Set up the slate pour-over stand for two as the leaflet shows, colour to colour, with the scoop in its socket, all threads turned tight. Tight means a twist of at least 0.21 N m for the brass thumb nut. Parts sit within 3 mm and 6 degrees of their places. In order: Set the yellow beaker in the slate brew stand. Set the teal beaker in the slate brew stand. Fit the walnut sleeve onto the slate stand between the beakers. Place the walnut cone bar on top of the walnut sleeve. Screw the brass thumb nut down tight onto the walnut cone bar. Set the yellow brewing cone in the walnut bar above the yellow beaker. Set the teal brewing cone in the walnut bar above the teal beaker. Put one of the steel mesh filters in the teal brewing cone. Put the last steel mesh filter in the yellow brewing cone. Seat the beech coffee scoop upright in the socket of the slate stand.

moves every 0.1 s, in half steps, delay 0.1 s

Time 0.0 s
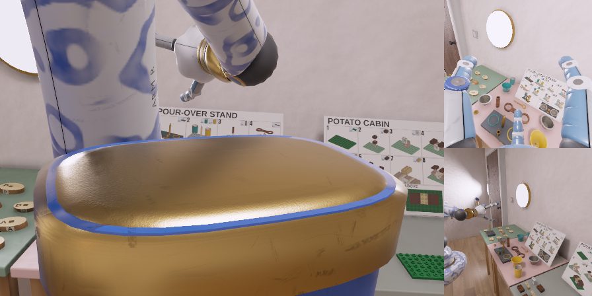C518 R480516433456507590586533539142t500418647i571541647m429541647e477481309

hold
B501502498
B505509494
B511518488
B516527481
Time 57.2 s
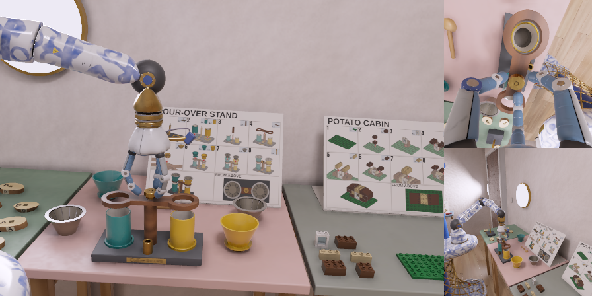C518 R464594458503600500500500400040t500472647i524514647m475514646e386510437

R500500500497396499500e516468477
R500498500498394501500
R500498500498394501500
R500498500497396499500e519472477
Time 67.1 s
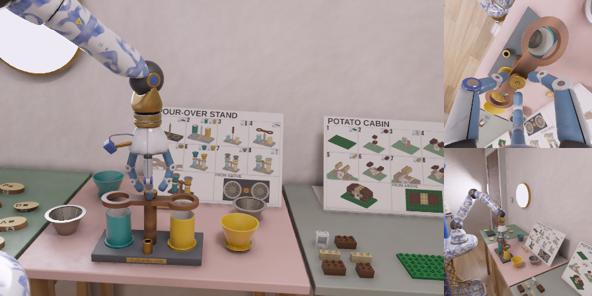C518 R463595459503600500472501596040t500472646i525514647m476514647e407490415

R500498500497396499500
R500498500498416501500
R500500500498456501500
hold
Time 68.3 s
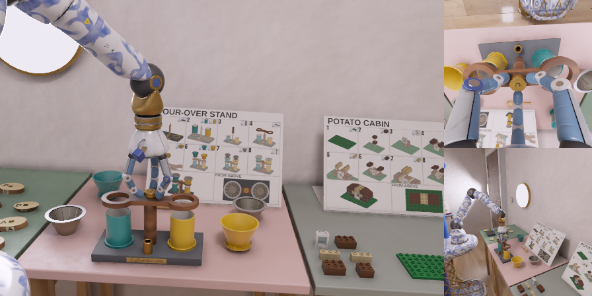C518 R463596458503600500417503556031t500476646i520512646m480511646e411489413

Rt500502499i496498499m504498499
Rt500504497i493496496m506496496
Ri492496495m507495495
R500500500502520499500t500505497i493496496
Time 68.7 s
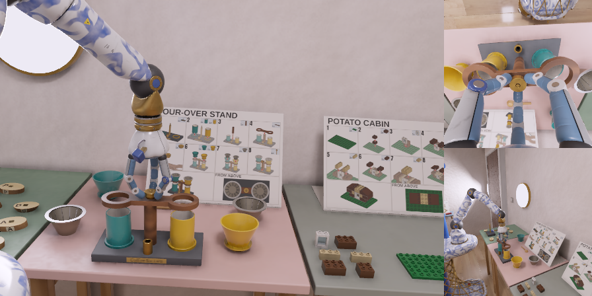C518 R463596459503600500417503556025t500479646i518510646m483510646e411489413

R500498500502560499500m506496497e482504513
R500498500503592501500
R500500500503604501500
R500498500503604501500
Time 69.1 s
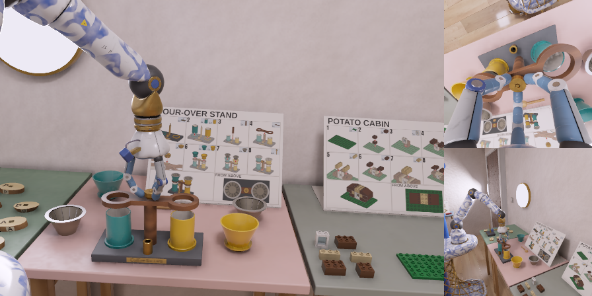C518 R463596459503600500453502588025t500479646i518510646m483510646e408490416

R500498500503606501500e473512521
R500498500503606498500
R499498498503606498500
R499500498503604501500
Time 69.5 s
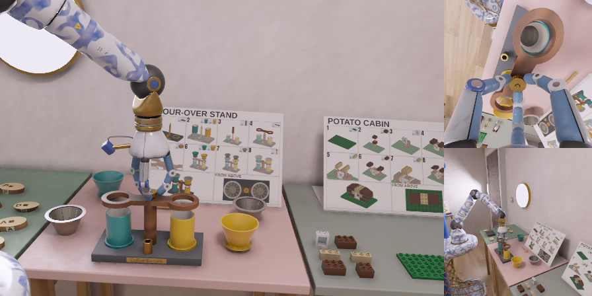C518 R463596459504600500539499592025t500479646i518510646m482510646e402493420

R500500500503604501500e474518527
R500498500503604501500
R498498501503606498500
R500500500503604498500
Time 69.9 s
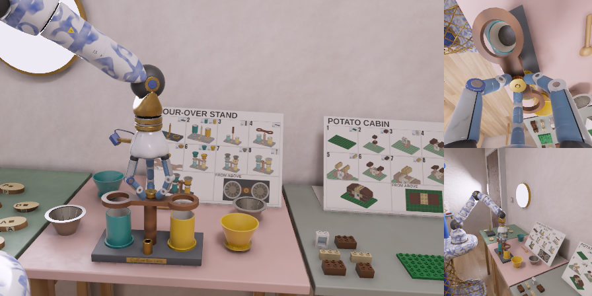C518 R464596459503600499588498547025t500479646i518510646m482510646e397497426

R500498500503604501500e472528528
R498498501503606501500
R498500501503604498500
R497500499503604498500
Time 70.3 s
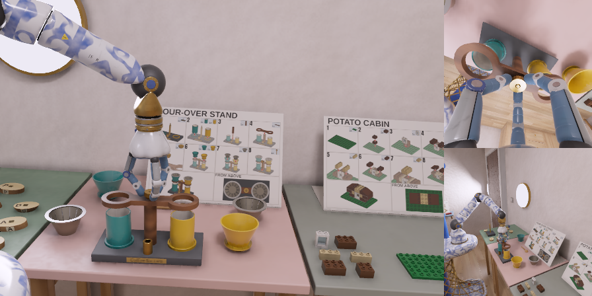C518 R463596459503600499595497470025t500479645i518510646m482510646e391503431

R500500500503606501500e477534525
R500500500503606501500
R500498500502604499500
R500498500503604498500e479534524
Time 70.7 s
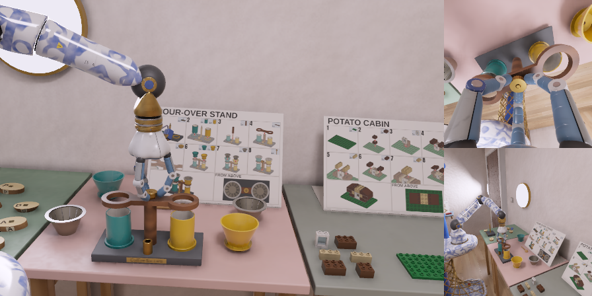C518 R463596459502600500547499411025t500479645i518510646m483511646e387510436

R500500500503604498500
R500500500504606500500t500503499m506494497
R500500500503606501500e488536519
R500500500503604501500
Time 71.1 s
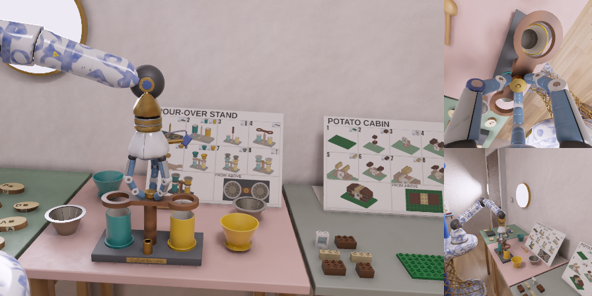C518 R463596459503600500471501404025t500479646i518510646m483510646e384517441

R500500500502604499500
R500498500502604499500e489536518
R500498500502606499500
R500500500503586501500t500503499i496498498m503498498
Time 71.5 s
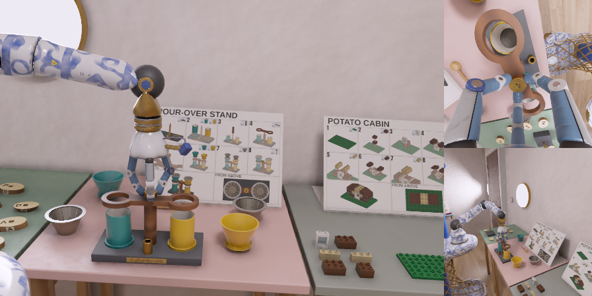C518 R463596459503600500408503462025t500479646i518510646m483509646e382525444

R500500500503544501500t500501500i499500500m501500500
Rt500499500i501501500m499501500
Rt500498500i501501500m498500500
Ri501501500m498500500
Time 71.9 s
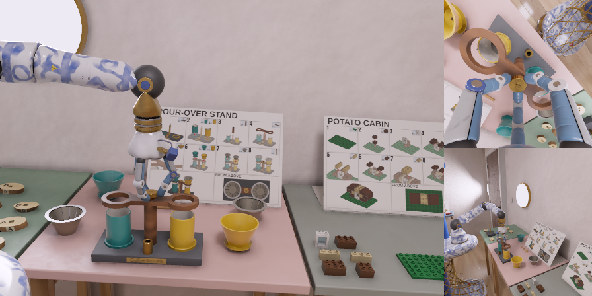C518 R463596459503600501402503480028t500477646i520510646m482510646e382526445

Rm499500500
R502496499499480498500t500497500i503502500m497502500
R502488499497440499500m496503500e502482492
R500486500497408502500t500497500i503502500m496503500e506472487
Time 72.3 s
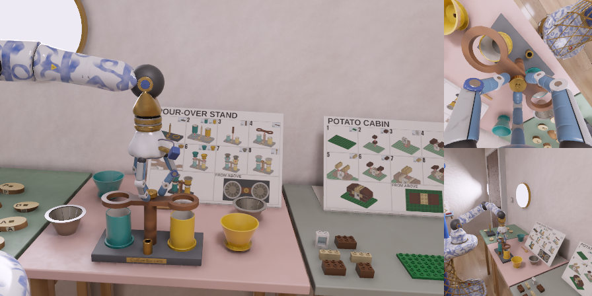C518 R463595459503600500408503461034t500474646i522512646m479512646e382524444

R500492500497396502500i502502500e507466484
R500498500498396501500e507466484
R500500500497396499500
R500500500497394499500
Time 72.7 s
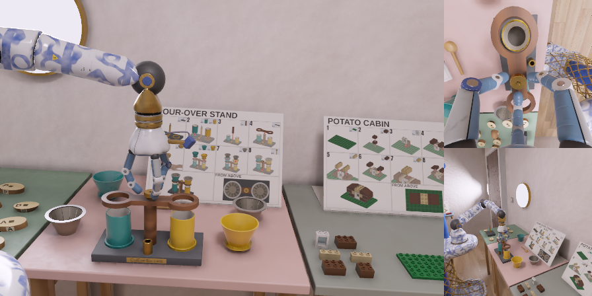C518 R463595459503600500471501404038t500473646i524514646m476514646e384517441

R500498500497396499500
R500498500497396499500t500499500e513468479
R499498498497396502500
R500500500497396502500
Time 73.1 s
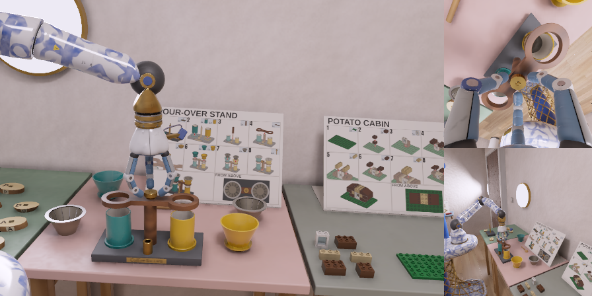C518 R463594459502600500538499407039t500472646i524514646m476514646e387509436

R502500499497396499500e516468477
R500498500497394499500
R498498501497394499500
R500498500498396501500e523472475
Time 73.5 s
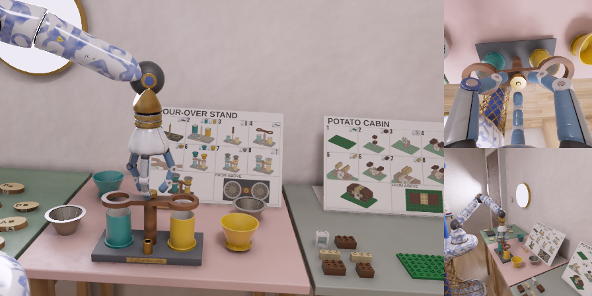C518 R463594459503600500592497462039t500472646i524514646m476514646e391502430

R500500500497396502500
R500500500496396500500
R500498500497396499500
R500498500498396501500
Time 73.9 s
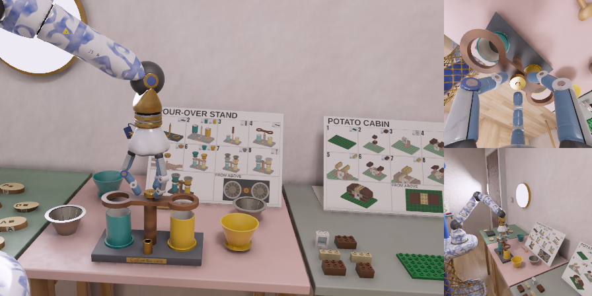C518 R463594459503600500588497547039t500472646i524514646m476514646e397496425

R500500500497396502500e525480479
R502500499497396499500
R500500500497396499500
R500498500497396499500
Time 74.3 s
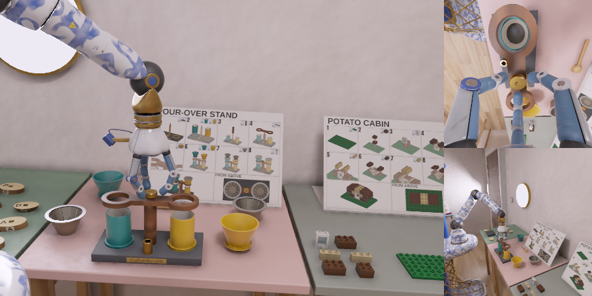C518 R463595458504600500530499595039t500472646i524514646m476514646e402492420

R500498500496394500500e521490481
R500500500496394500500
R500500500497396502500
R500500500498396501500
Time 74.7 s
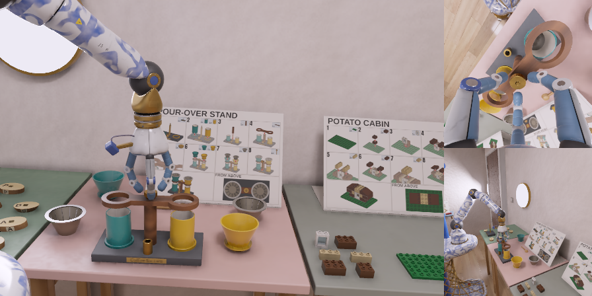C518 R463595458503600500462501593039t500472646i524514646m476514646e407490415

R500498500497396499500
R500498500497416499500
R500500500498456501500
hold
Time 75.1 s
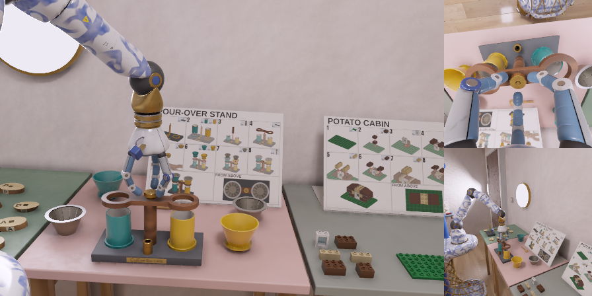C518 R464595458503600500417502556039t500472646i524514646m476514646e411488412

hold
hold
R500506500t500503500i498499500m502499500e495502507
R500512500i496498499m503498499
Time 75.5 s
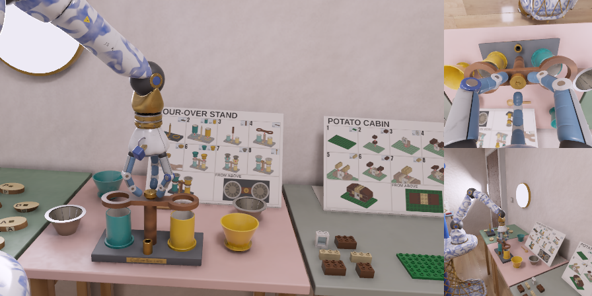C518 R463595458503600500417502556038t500472646i524514646m477513646e411489413

R500510500t500501500i499499500m501500500
Rt500505501i495497501m505497501
Rt500510501i491495501m509495501
Rt500511500i491495500m509495500
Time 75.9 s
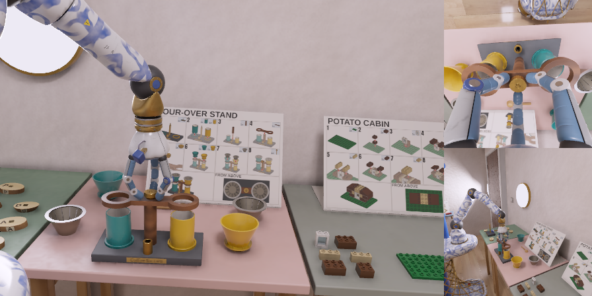C518 R463597458503600500417502556027t500478647i519511647m481511647e411489414

Rt500503498i495497498m504498498
Rt500505496i492495495m508496495
Rt500506496i491495494m508495495
R500498500500508500500i492495495
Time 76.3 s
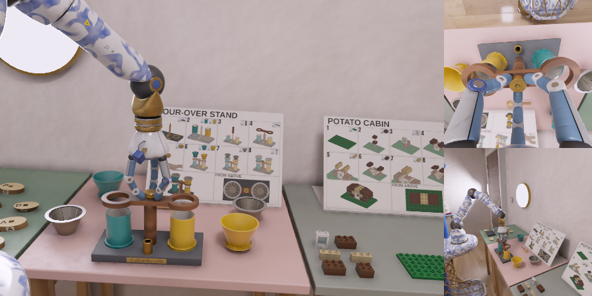C518 R463597458503600500417502556024t500479646i517510647m483510646e411489414

R500498500502544499500
R500498500502582499500i492496496
R500498500503600501500m506496497
R500498500504604500500e474510520
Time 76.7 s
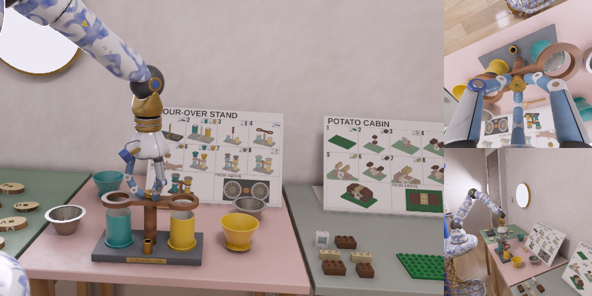C518 R464597458503600500464501593024t500480646i518510646m483510646e408490416

R500498500503606498500
R498498501502604499500
R500498500503604501500
R500498500504606500500
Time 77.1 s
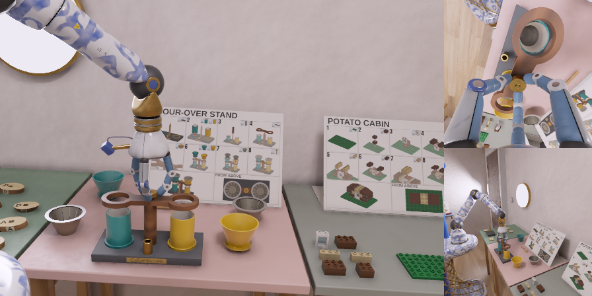C518 R464597458503600499531499595024t500480646i518510646m483510646e403493420

R500498500504606500500m506495497e473518525
R500498500503604501500
R498498501503604501500
R500498500502604499500
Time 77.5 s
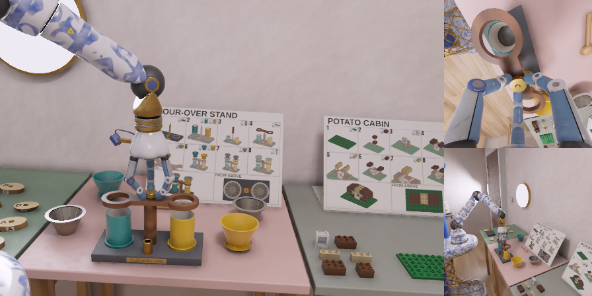C518 R463597459503600500589498545024t500480646i517510646m482510647e398497425

R500498500503604498500e471526526
R500500500503606498500
R500500500504606500500
R500498500503604501500t500505498m507494496
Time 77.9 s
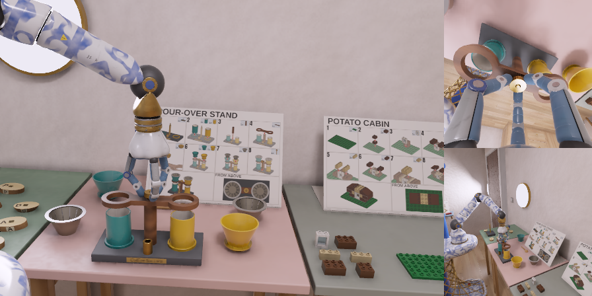C518 R463597459503600500591498459024t500480646i517510646m482510647e392502431

R500498500503604501500e476534526
R500500500502606499500
R498500501503604498500
R500500500503604498500
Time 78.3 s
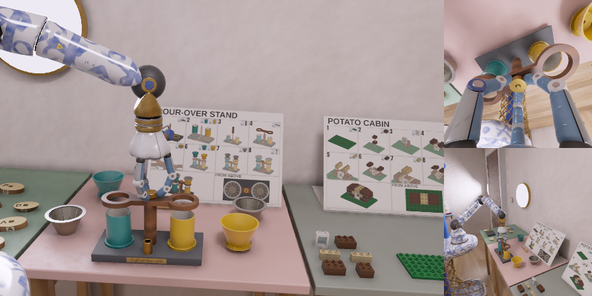C518 R463597459503600500545499411024t500480646i517510646m482510646e388510436

R500500500503606501500e482536524
R500498500503606501500
R500498500502604499500
R499500498502604499500e485536518
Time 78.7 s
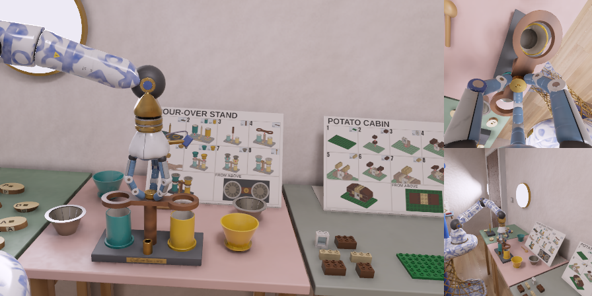C518 R463597459503600500469501405024t500480646i518510646m483510646e384517441

R500500500503606498500
R500498500504606500500
R500498500503604501500e493536516
R500500500503598501500t500504499i494498498m505496498
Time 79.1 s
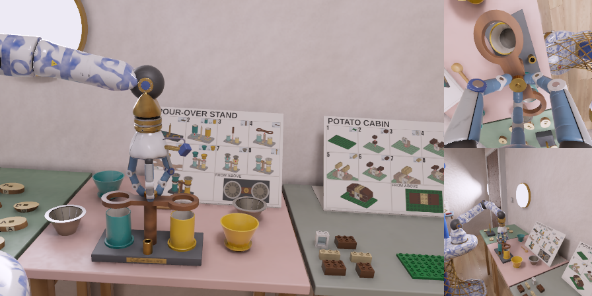C518 R463597459503600500411503454024t500479646i518510646m483510646e382524444

R500498500502562499500t500502499i498499499m502499499
R500498500500522500500t500499500i501500500m499500500
Ri501501500m499501500
Rt500498500i501501500m498501500
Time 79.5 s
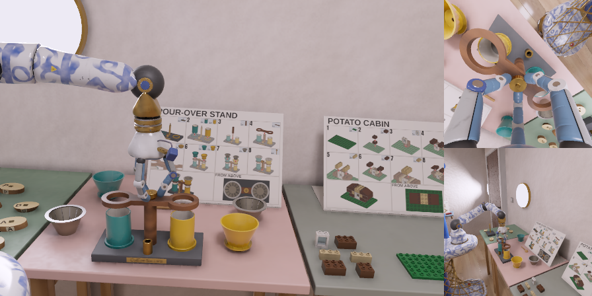C518 R463596459503600500402503480028t500478647i520510647m482511646e381527445

Rt500498500i501502500m498501500
hold
Ri501501500m498501500
R500500500500494500500t500498500i502501500m497501500
R500492500498458501500t500496500i504502500m496502500
R500486500498418501500e505472488
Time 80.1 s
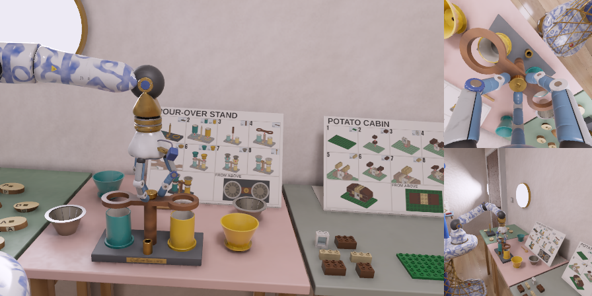C518 R463596459503600500403503475033t500475647i521512647m479512646e382525444

R502488499497398499500e505468485
R500496500497394499500e507466484
R500498500497394499500
R499500498498396501500
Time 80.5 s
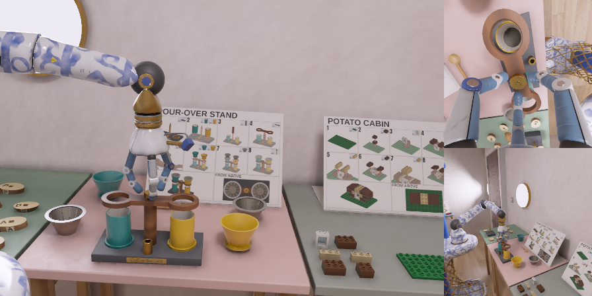C518 R463594459503600500455501411039t500472647i524514647m476514646e383518441

R499500498497396502500e512468481
R500498500496394500500
R501498502497396499500
R500498500498396501500
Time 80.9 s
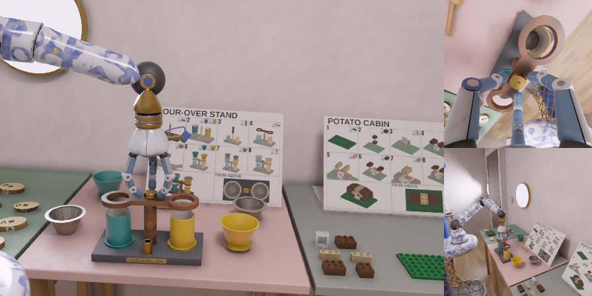C518 R463595459503600499521499402039t500472647i524514647m476514646e387510436

R500500500498396501500e517468478
R500500500497394499500
R500500500497396499500
R502498499497396499500
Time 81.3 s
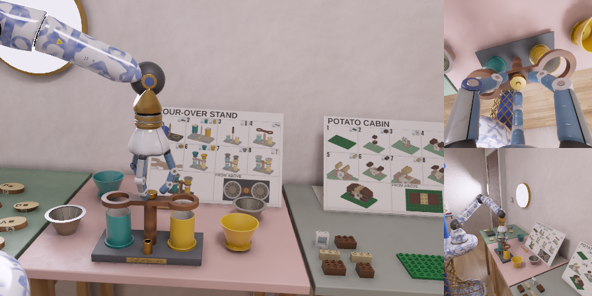C518 R463595459503600500589497454039t500472647i524514647m476514646e391503431

R500498500498396501500e523474475
R500498500497396502500
R500500500496396500500
R500500500497394499500
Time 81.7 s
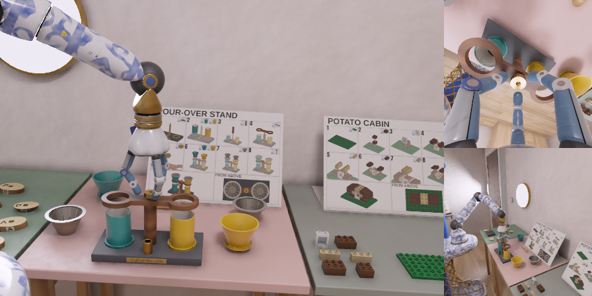C518 R463595459503600499598497521039t500472647i524514647m476514646e396497426

R500498500497396499500
R500498500497396499500e523482480
R500500500497396502500
R500500500496394500500
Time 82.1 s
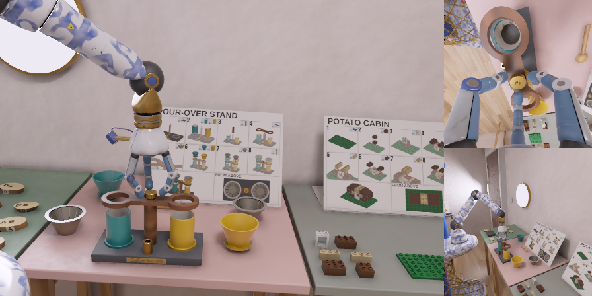C518 R463595459503600500546499589039t500472647i524514647m476514646e401493421

R500500500497394499500
R500498500498396501500
R500498500497396502500e520492483
R502500499496396500500
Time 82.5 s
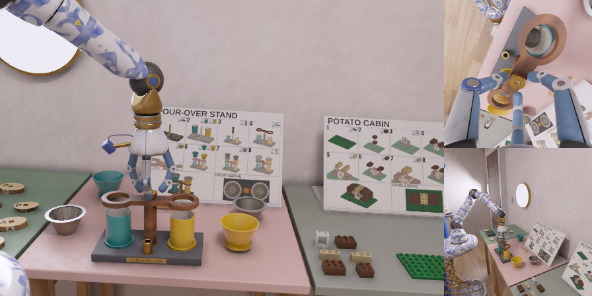C518 R463595459503600500479500598039t500472647i524514647m476514646e407490416

R500500500497396499500
R500500500497402499500
R500500500498438501500
R500498500500478500500
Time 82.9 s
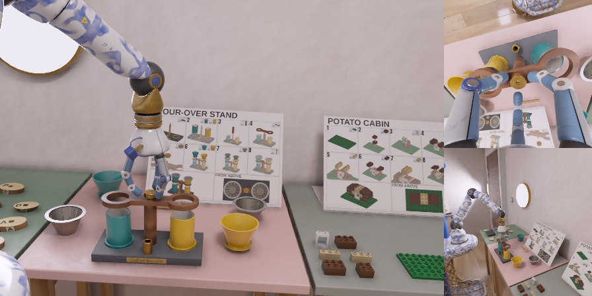C518 R463595459503600500418503557039t500472647i524514647m476514646e411489413

hold
hold
R500508500t500503500i497499500m502499500
R500516500t500504499i495498499m504498499
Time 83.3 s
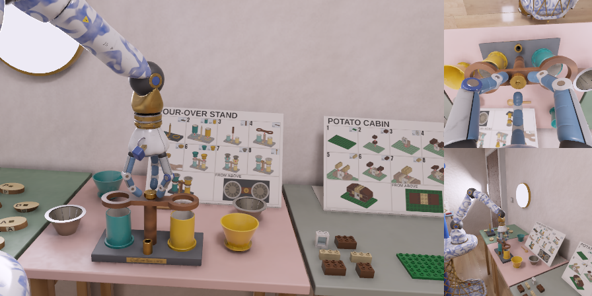C518 R464595459503600500417503556039t500472647i524514647m476514646e411489413

Rt500512496i486492494m514492495
Rt500504500i497498500m503499500
Rt500507501i501501501m504498501
Rt500505498i492495497m507496497
